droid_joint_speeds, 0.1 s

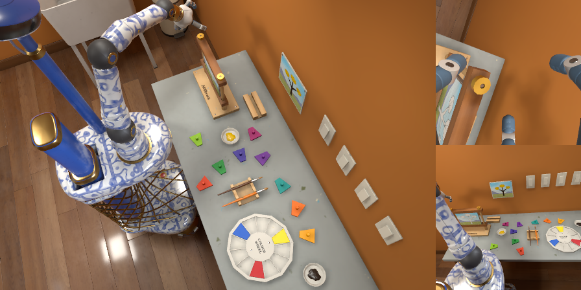R joints -57 13 -20 97 8 32 36, 508 371 1161, 48 38 -79, 87 -14 47, 102, tips 0 -60 147, 51 29 147, -51 30 147. Torso joints 556. Base. Camera 275 -767 2285, 9 42 -90, 93 -36 -8

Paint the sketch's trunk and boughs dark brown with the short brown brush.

[0.01, 0.00, 0.00, 0.00, 0.02, 0.00, -0.02, 0.28, 0.000, 0.000, 0.000, 0.000, 0.000, 0.000, 0.000, 0.000, 0.000, 0.000, -0.035, -0.210, -0.01]
